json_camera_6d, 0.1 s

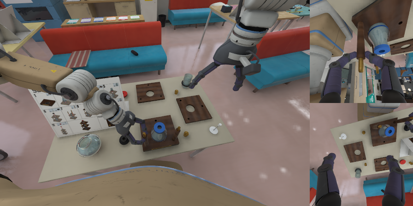R 202 -57 367, 0 59 81, -100 -6 4, 126, tips 0 -74 146, 0 74 147. L -46 144 471, 55 62 56, 28 -77 57, 15, tips 0 15 145, 0 -17 145. Base. Head 4 54. Camera 634, 0 -58 -81
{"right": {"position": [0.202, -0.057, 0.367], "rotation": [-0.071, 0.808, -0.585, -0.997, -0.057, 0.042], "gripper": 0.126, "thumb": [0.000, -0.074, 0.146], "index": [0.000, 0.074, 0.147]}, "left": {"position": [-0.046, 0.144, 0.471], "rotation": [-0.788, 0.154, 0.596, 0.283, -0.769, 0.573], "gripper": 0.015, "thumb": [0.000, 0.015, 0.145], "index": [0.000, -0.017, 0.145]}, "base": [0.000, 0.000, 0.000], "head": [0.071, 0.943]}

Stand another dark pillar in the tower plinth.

{"right": {"position": [0.202, -0.057, 0.367], "rotation": [-0.071, 0.808, -0.585, -0.997, -0.057, 0.042], "gripper": 0.126, "thumb": [0.000, -0.074, 0.146], "index": [0.000, 0.074, 0.147]}, "left": {"position": [-0.046, 0.149, 0.478], "rotation": [-0.788, 0.155, 0.596, 0.282, -0.769, 0.573], "gripper": 0.001, "thumb": [0.000, -0.005, 0.135], "index": [0.000, 0.013, 0.130]}, "base": [0.000, 0.000, 0.000], "head": [0.070, 0.942]}
